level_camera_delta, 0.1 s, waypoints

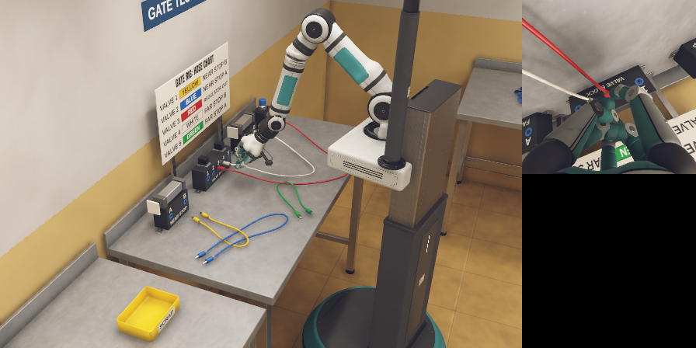R -97 1185 2053, -60 79 9, -78 -61 11, 22, tips 0 24 108, 14 -4 147, -16 -18 81, 4 -7 127, -14 -4 147. Base. Camera 2131, 0 52 86, 100 0 0

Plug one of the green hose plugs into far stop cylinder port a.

R512499492499489499510t500504492i501500500m504501512r508490483l499500499 B501500500
